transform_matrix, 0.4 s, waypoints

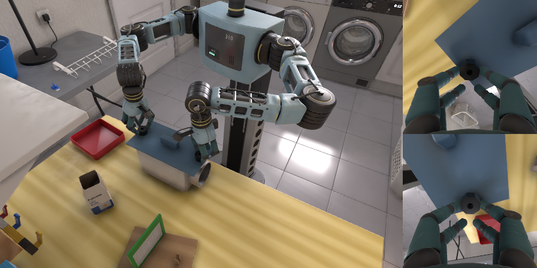R 526 -30 152, -1 -9 -100, 100 -6 0, 28, tips 19 -21 131, 19 23 132, -19 13 129, -19 -13 129. L 451 229 152, -8 3 -100, -35 -94 0, 29, tips 19 22 131, 19 -23 131, -19 -16 130, -19 16 130. Base. Camera 840 606 756, -51 -51 -69, -71 71 -1
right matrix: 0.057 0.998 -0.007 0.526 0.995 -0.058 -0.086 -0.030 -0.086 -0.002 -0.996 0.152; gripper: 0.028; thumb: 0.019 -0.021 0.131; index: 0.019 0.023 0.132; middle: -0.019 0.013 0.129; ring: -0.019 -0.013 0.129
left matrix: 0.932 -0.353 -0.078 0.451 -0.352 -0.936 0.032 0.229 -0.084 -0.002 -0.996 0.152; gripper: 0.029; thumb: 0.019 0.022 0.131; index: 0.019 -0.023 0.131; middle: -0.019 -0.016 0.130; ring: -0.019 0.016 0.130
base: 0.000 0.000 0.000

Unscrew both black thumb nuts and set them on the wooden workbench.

right matrix: -0.615 0.787 0.050 0.538 0.783 0.618 -0.070 -0.025 -0.086 -0.004 -0.996 0.152; gripper: 0.013; thumb: 0.019 -0.018 0.130; index: 0.020 0.014 0.130; middle: -0.019 0.014 0.130; ring: -0.019 -0.014 0.130
left matrix: 0.947 0.310 -0.078 0.451 0.309 -0.951 -0.024 0.217 -0.082 -0.001 -0.997 0.153; gripper: 0.013; thumb: 0.018 0.011 0.128; index: 0.018 -0.004 0.125; middle: -0.019 -0.005 0.126; ring: -0.019 0.005 0.126
